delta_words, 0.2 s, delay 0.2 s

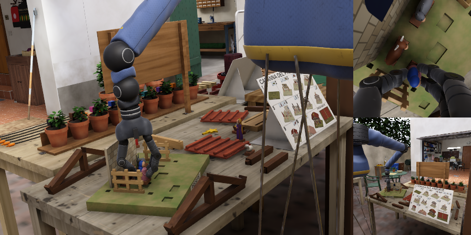R -152 478 1151, 6 100 1, 97 -6 23, 15, tips 0 -18 176, 15 19 178, -15 19 178. Base. Camera 554, -2 26 96, 100 9 0

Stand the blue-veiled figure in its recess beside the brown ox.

R down 7 near 1 tipaway 0 close 15t500514494i500489496m500489496 B500500500
